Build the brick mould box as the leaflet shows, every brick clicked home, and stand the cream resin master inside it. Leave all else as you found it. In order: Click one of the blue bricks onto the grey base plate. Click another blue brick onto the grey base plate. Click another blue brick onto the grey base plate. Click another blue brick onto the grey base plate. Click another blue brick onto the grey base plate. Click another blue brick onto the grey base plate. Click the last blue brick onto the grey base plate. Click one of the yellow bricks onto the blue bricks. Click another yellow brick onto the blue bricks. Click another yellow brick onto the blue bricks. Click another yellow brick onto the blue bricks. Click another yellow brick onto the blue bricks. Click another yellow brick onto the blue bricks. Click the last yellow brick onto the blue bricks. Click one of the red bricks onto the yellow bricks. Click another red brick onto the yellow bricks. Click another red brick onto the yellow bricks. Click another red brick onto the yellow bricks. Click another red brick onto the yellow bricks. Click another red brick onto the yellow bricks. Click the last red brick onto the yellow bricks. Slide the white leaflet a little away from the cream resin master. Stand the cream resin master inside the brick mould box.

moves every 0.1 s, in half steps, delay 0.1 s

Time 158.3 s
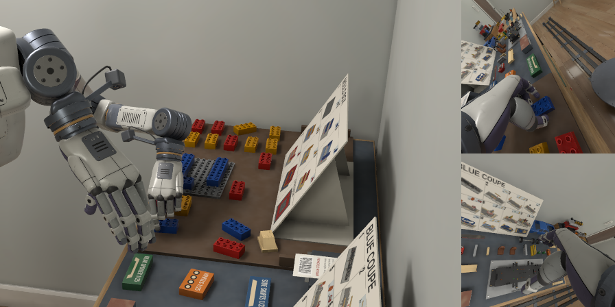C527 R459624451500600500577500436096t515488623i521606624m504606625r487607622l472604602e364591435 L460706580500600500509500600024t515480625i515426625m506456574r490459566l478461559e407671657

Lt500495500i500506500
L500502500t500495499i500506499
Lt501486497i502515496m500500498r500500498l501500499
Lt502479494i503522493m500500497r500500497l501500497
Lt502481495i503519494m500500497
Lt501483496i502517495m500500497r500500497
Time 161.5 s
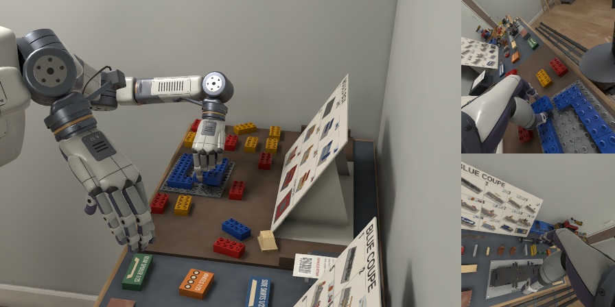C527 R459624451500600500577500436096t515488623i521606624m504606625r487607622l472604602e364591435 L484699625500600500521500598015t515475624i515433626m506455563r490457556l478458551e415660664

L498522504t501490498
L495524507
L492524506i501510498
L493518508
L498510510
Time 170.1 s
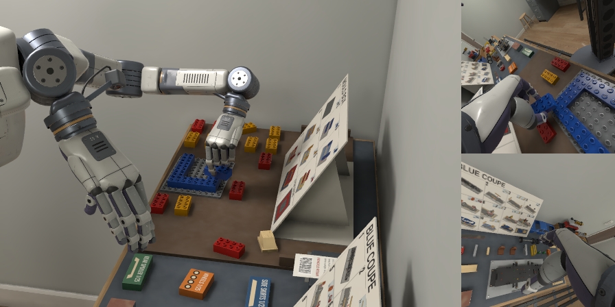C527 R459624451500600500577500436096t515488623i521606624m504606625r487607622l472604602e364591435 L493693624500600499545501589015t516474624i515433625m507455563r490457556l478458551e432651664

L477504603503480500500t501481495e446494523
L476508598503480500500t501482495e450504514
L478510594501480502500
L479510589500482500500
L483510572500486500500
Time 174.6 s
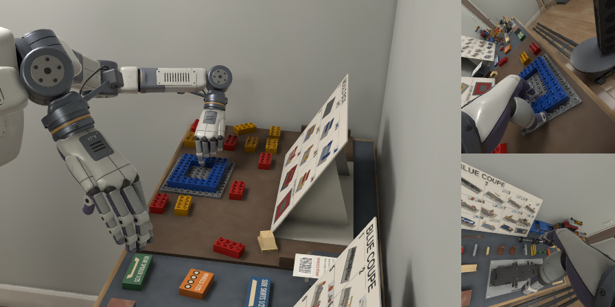C527 R459623451500600500577500436096t515488623i521606624m504606625r487607622l472604602e364591435 L485706658502600498522501597014t515474624i516434625m507455563r490457557l478458552e415653669

hold
hold
L500520503t503473490i504526490
L500512503t501490498i501509498
L500506503t500501500i499499500
L497498503t499503500i499497500
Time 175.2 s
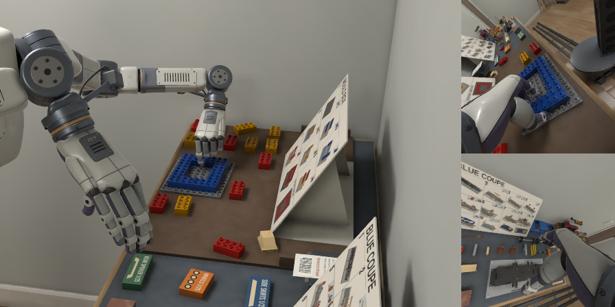C527 R459624451500600500577500436096t515488623i521606624m504606625r487607622l472604602e364592435 L485706658502600498522501598014t517474624i518434625m507456563r490457556l478458551e415654668

L497476503t499505500i499496500
L500458503500498500500t499509500i499492500m500501505r500502504l501501504
L510458510499490498500t500507500i499491500m500501506r500501504l500501503
L519472518499482498500t500504500i499495500m500500506r500502506l501502506
L531484529500472497500m499500506r500500504l500500503
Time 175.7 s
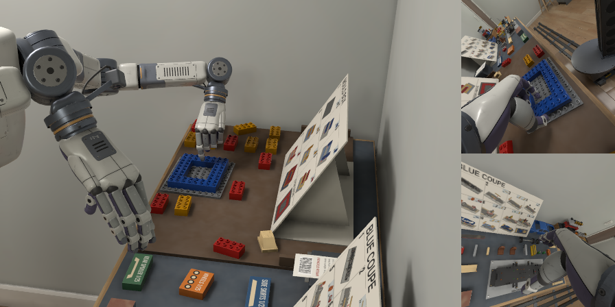C527 R459624451500600500577500436096t515488623i521606624m504606625r487607622l472604602e364591435 L485700659502600498519501598026t515482624i515425625m507457567r490458559l478459554e415652669

L539488536502466496500m499500505r500500502l500500503
L541490539501462494500m500500504r500500502l500500502
L543490537501460494500
L543492537501460494500m500500501
L544492539502460496500r500501501l501500501e511490501
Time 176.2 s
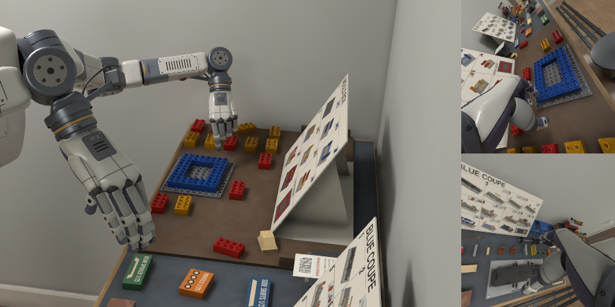C527 R459624451500600500577500436096t515488623i521606624m504606625r487607622l472604602e364591435 L494697668505600499490501600028t515483624i515423625m506456573r490459564l478460558e417652669

L543494540502460496500r500501501
L543494540502460496500
L543496540503460495500r500501501l500501501
L541496539503460495500
L543498537503460495500r500500501
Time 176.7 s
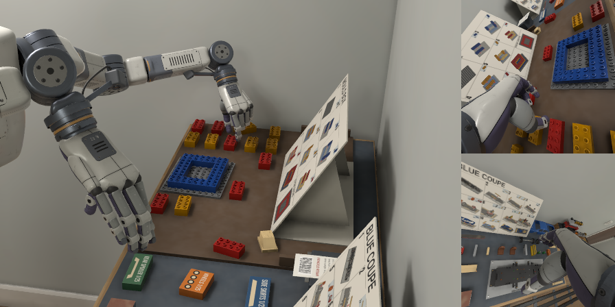C527 R459624451500600500577500436096t515488623i521606624m504606625r487607622l472604602e364591435 L505695678508600503456501590028t515483624i515423625m506457574r490460565l479460559e420650669

L543498537503460495500
L544500539505460496500
L544500539505460496500
L544502539505460496500
L543502537505462496500
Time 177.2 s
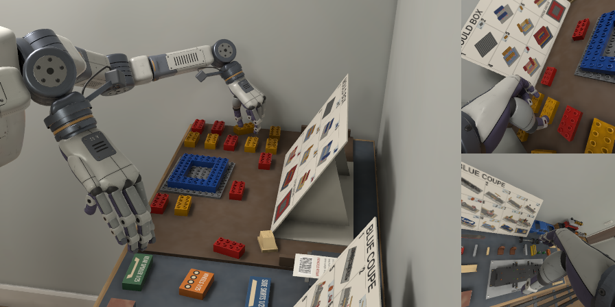C527 R459624451500600500577500436096t515488623i521606624m504606625r487607622l472604602e364591435 L516694689509599509428500569028t515483624i515423625m506457574r490460566l478461560e424650668

L543504537504460499500
L543504537504460499500
L544506539506460498500
L543506537506462498500
L542508536506462498500
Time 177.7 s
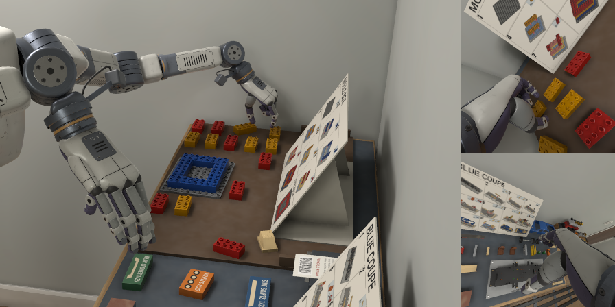C527 R459624451500600500577500436096t515488623i521606624m504606625r487607622l472604602e364591435 L527695699506599515408500540028t515483624i515423625m506457574r490460566l478461560e431647666

L539508533504466499500e535478490
L532506528504472499500e534478491
L525504521503478497500
L513514510502488499500
L504522505
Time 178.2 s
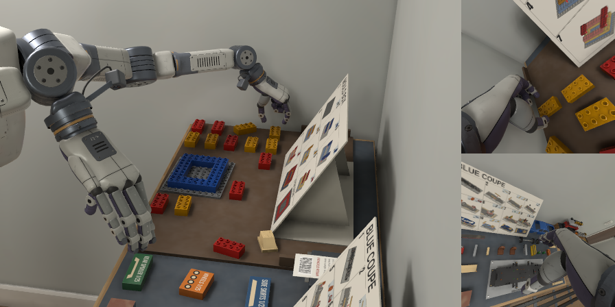C527 R459624451500600500577500436096t515488623i521606624m504606625r487607622l472604602e364591435 L536697707502598520401500513028t515483624i515423625m506457574r490460566l478461560e440642664

hold
L500506500
hold
hold
L501514502502500499500
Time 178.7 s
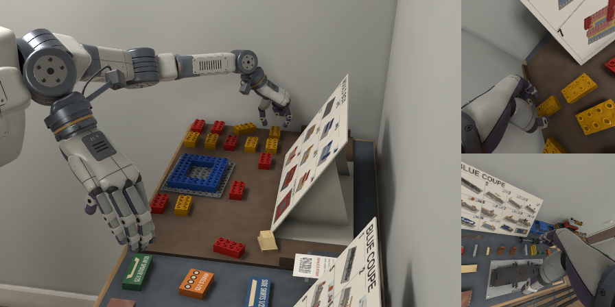C527 R459624451500600500577500436096t515488623i521606624m504606625r487607622l472604602e364591435 L536700708502598520401500512028t515483624i515423625m506457574r490460566l478461560e442643663

L501528504
L502536506
L502532506t500495500i500505500
L501522504t500497500i500503500
L500512503t501485498i502514498m500500498r500500498l501499498
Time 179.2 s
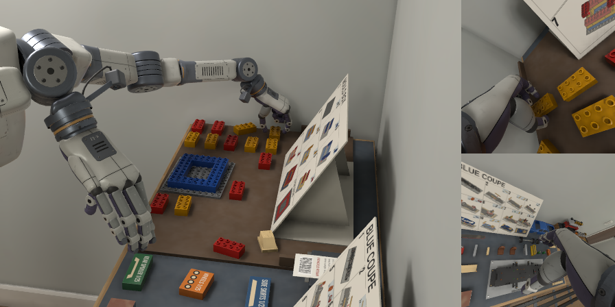C527 R459624451500600500577500436096t515488623i521606624m504606625r487607622l472604602e364591435 L537707709502598521401500512025t515481624i515425625m506457574r490460566l478461560e445644660

Lt500497500i500504500m500500501r499500500l501500500
Lt500497501i500503501m500500501
Lt500496500i500505500m500500501
Lt501480495i502520494m500500497r500499498l500500498
Lt503467487i505533486r501500497
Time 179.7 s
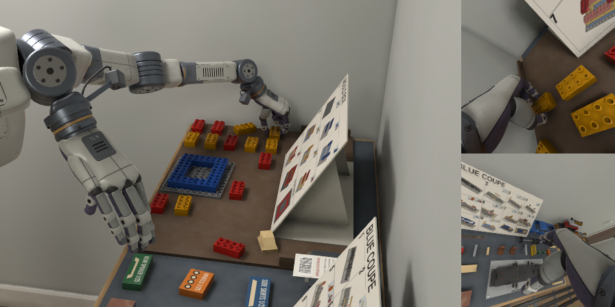C527 R459624451500600500577500436096t515488623i521606624m504606625r487607622l472604602e364591435 L536707709503598521401500512016t515475624i516432625m506457574r490460566l479461560e446645659

Lm500500497l501500497
Lt503469488i505530488m500500497r500500497l501499497
L500494500t503471490i505529489m500500497r500500497
L500466500t502474491i504527490m500500497l500500498
L499438496t502478493i503523492m500500497r500500497l500500498
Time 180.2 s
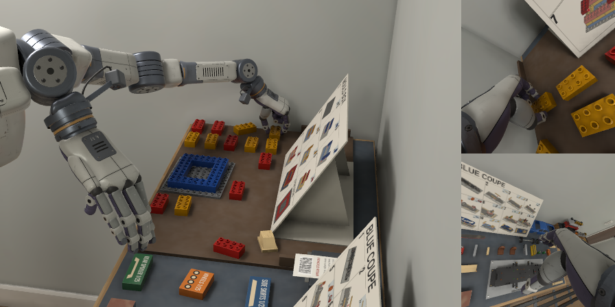C527 R459624451500600500577500436096t515488623i521606624m504606625r487607622l472604602e364591435 L537707709503598521401500511013t515473624i516433625m506457569r490460561l479460555e446645659

L485440478500502500500t501482495i503518495m500500497l500500498
L469460455t501486496i503514496m500500497r500499497l500499498
L452476433500504500500t501489497i502511497m500500497r500499497l500499498
L443478420t501491498i502510498m500499498
L438480414500504500500t501488497i502513496r499499498l500499499e409520524
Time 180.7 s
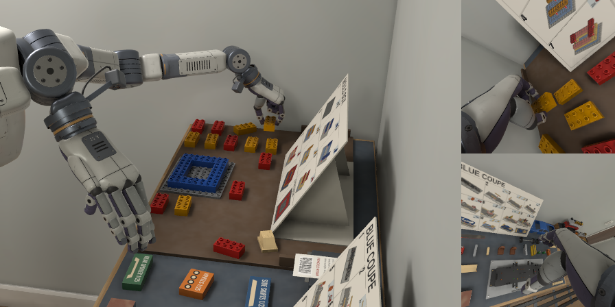C527 R459624451500600500577500436096t515488623i521606624m504606625r487607622l472604602e364591435 L530695699503598521401500513014t515474624i516432625m506457564r490459557l479459552e430646667

L436482408498504501500t502480495i503520494m500499499l500499499
L437486405498504501500t502478494i503521493r499498499e427532502
L437490405498504501500t502476492i502523492e436548487
L438494404498504501500i502523492
L438496404498506501500t502478493i502522493
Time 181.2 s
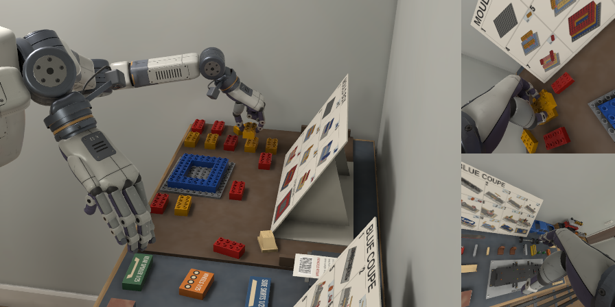C527 R459624451500600500577500436096t515488623i521606624m504606625r487607622l472604602e364591435 L514691676504598522401500516014t515473624i515433625m506455563r490457556l478458551e410653670

L437498405t502479494i504521494
L439502408498504501500t502481494i504520494
L442504411498504501500t501483495i503518495
L446506420498504501500t501485496i501516495
L455506434498504501500t501486497i501515496
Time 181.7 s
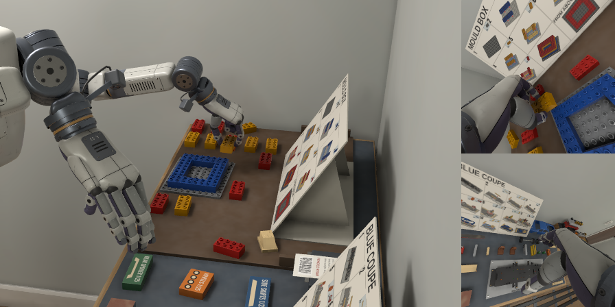C527 R459624451500600500577500436096t515488623i521606624m504606625r487607622l472604602e364591435 L499691652505598521402500519014t515473624i516433625m506455563r490457556l478458551e397660666

L467508449i502514496
L482514471t501487497i502513497
L494520489t501488497i502512497
L499516498t501489497i501511497
hold
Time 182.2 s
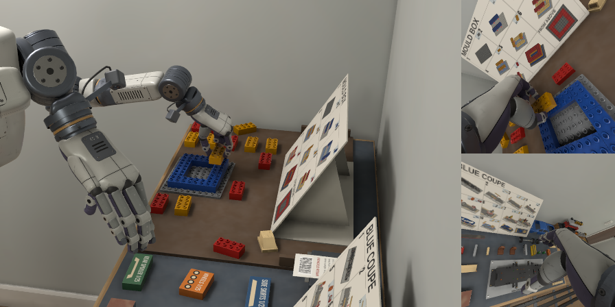C527 R459624451500600500577500436096t515488623i521606624m504606625r487607622l472604602e364591435 L493694643504598521402500521015t515474624i515432625m506455563r490457556l478458551e391663664

L500502500
Lt501487497i502512497
Lt502485496i503514496
L502504499t502484496i503515496
L503512497t501483495i502516495
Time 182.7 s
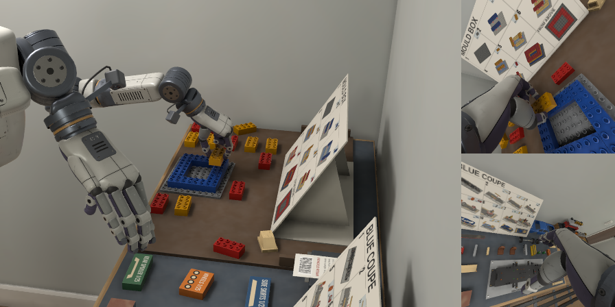C527 R459624451500600500577500436096t515488623i521606624m504606625r487607622l472604602e364591435 L493694643504598521402500521015t515474624i516433625m506455563r490457556l478458551e391663664

L503520497498500501500t502481495i502518495
L502524499
L500522500
L500520500t501482495
L501514504t501484496i502516496
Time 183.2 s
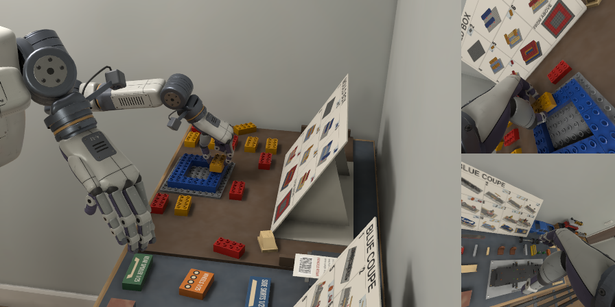C527 R459624451500600500577500436096t515488623i521606624m504606625r487607622l472604602e364591435 L494699643504598520402500521014t515474624i515433625m506455563r490457556l478458551e391664663

L503506513t501486496i502515496
L500504510t501487497i502514497
L495504497t501488497i502513497
L495504491
L499506496t501490498i501512497
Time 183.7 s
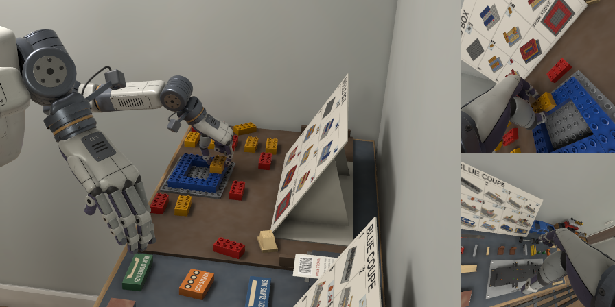C527 R459624451500600500577500436096t515488623i521606624m504606625r487607622l472604602e364591435 L494700643504598520402500521014t514474624i515432626m506455563r490457556l478458551e390665662

L501510502t503481494i503520493m500500501r500500501l500500501
L501512502t504469488i505531487
L501522502t505465486i506534485
L501532502r500500499l501500500
L500536500t504465486m500500499l501500499
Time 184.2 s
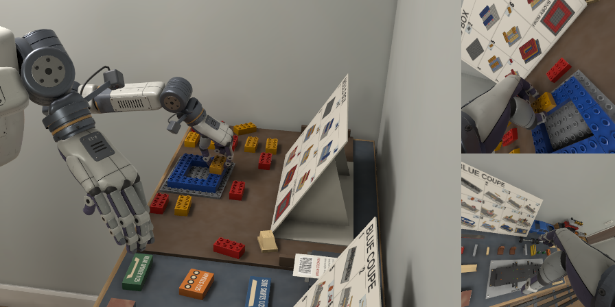C527 R459624451500600500577500436096t515488623i521606624m504606625r487607622l472604602e364591435 L494701644505598520402500521014t515473624i516434625m506455564r490457557l478458552e390665662

L500532500i505534485
hold
hold
hold
L501518502t504473490i504526490
L501512502t501490498i501509498
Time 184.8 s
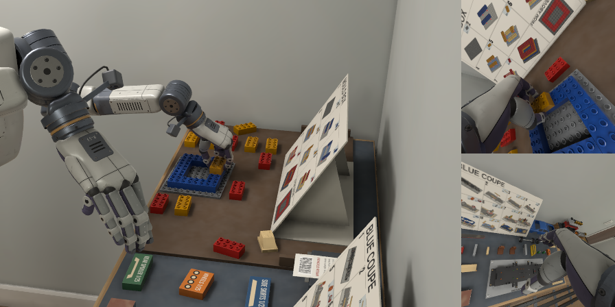C527 R458624451500600500577500436096t515488623i521606624m504606625r487607622l472604602e364591435 L494703643505598520402501521014t513473624i516434625m506455563r490457556l478458551e390666661

L503506503t500501500i500499500
L500496503t500503500i500497500
L500472503t500504500i500495500
L502446506t501509500i500490500m500501505r500500503l500502504e511476520
L512446521497502500500t501507500m500502507r500501504l500501503
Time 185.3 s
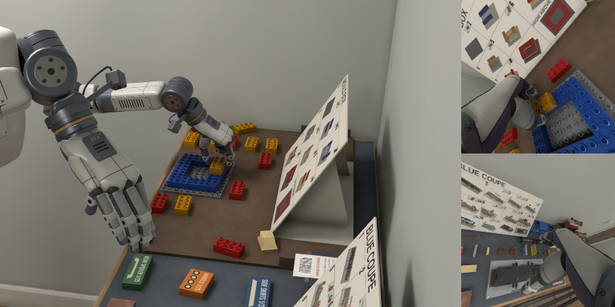C527 R459624451500600500577500436096t515488623i521606624m504606625r487607622l472604602e364591435 L494699644504598520402500521020t513478624i515430625m506455563r490457556l478458551e390665662

L524464542494500502500t502504500i500496500m500502508r500502507l501502506
L537480565491500502500m500500506r500501504l501501504
L545486582490498503500m500499505r500499504l500500503
L550490591488498502500r500500502l500500502
L551494592488498502500r500500502l500500502
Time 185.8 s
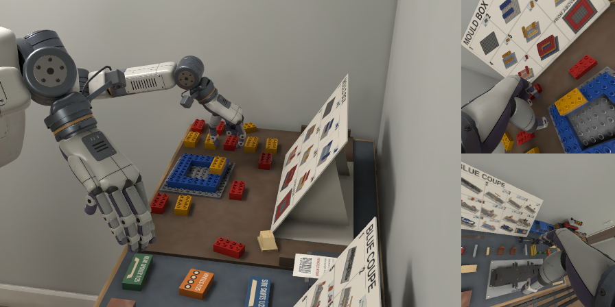C527 R459624451500600500577500436096t515488623i521606624m504606625r487607622l472604602e364591435 L502692658502599514402499520028t515483624i515424625m506457573r490458563l478460557e396659667

L550504591488498502500
L550512591490498500500r500501501
L547518588490498500500r500501501
L544522580491500502500
L535522567493500501500r500500501
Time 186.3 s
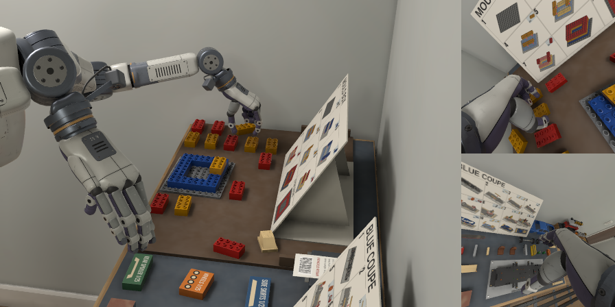C527 R459624451500600500577500436096t515488623i521606624m504606625r487607622l472604602e364591435 L514694681501600503402500519028t515483624i515424625m506457574r490460565l478461559e409655669

L526522551496498501500
L514524530
L506522511500500500500
L500516500
hold
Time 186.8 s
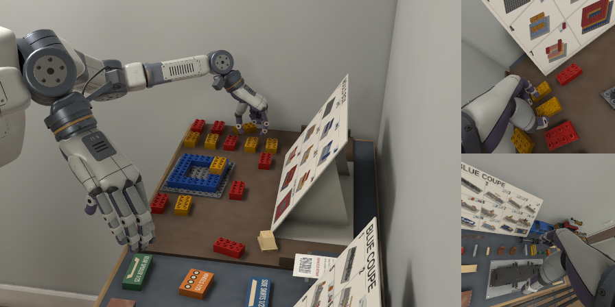C527 R459624451500600500577500436096t515488623i521606624m504606625r487607622l472604602e364591435 L518699689500600500402500519028t515483624i515424625m506457574r490460566l478461559e419654667

hold
hold
L500514500
L500528500501498502500
L500536500
L500532500t500494500i500505500
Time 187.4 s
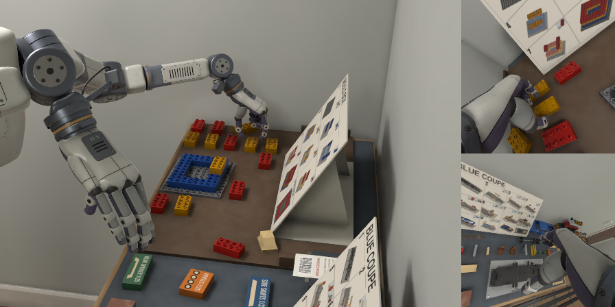C527 R459624451500600500577500436096t515488623i521606624m504606625r487607622l472604602e364591435 L518702689500600500402500519028t515483624i515424625m506457574r490460566l478461559e419655667

L500522500t500497500i500503500
L500512500t501485498i501514498m500500498r500500498l501500499
Lt500496500i500504500m500500501r500501500l501500500
Li500503501m500500501
Lt500495499i501506499m500500501
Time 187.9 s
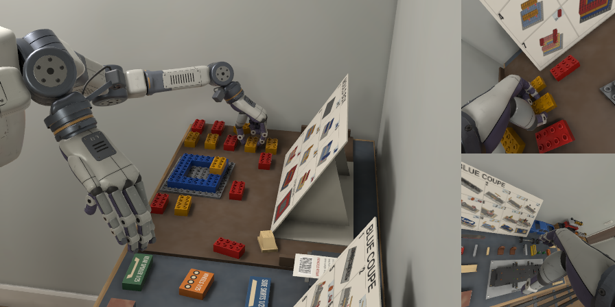C527 R459624451500600500577500436096t515488623i521606624m504606625r487607622l472604602e364591435 L518707689500600500402500519016t515475624i515431625m506457573r490460565l479461559e420656666

Lt502480494i503520494m500500497r500499498l500500498
Lt503468488i505531487r500500497
Lt503468488i504531487m500500497l501500497
Lt504467487i506532486m500500497r500500497
L500494500t503467487m500500497r500500497l501499498
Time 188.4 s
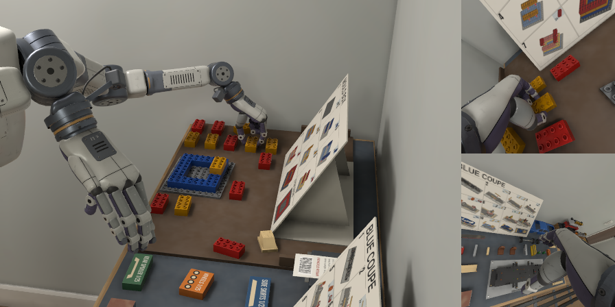C527 R459624451500600500577500436096t515488623i521606624m504606625r487607622l472604602e364591435 L518707689500600500402500518013t515473623i515433625m506457571r490460563l479461557e420657666

L500466500t503469488i503531487m500500497l500500498
L497438497t503471490i505528489m500500497r500500497l500500498e488474517
L482436481t503475492i504525491m500500497l500500498
L463452463t504477493i500522492m500500497r500499497l500499498
L445462444t505479494i500521493m500500497l500499498
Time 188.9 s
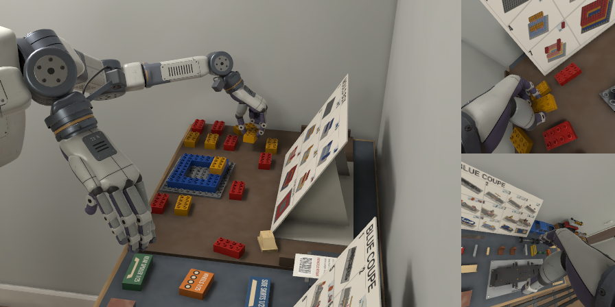C527 R459624451500600500577500436096t515488623i521606624m504606625r487607622l472604602e364591435 L517698688500600501402500519013t514473624i519433625m506457567r490460559l479460554e417653668

L435464432499502498500t504481494i500519494
L429468424t503482495i501517495m500499498r500499499l500499499
L426474421498502501500t502483495l500499499e429528488
L426482421i503517495e437540476
L426492421m500499499r499499499e436538472
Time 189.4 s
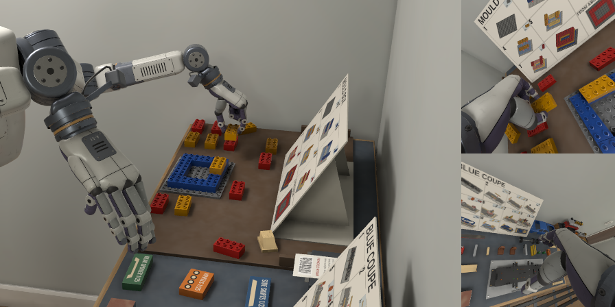C527 R459624451500600500577500436096t515488623i521606624m504606625r487607622l472604602e364591435 L501689671501600501402500519014t516474624i515433625m506456563r490459557l478459552e399658668

L426498421t502481494i503519494
L426502421498502501500t502479494i503521493r499499499
L426506421i503522493r500498499
L427510422t501478493
L430512425498502501500
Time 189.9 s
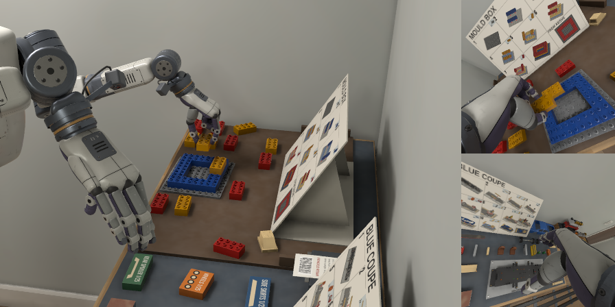C527 R459624451500600500577500436096t515488623i521606624m504606625r487607622l472604602e364591435 L483688650500600501402500520014t516474624i515433625m506455562r490458556l478458551e382665661

L435512432t502479493i504521493
L448510444t502480494i504520494
L461510457
L478516476
L492522491
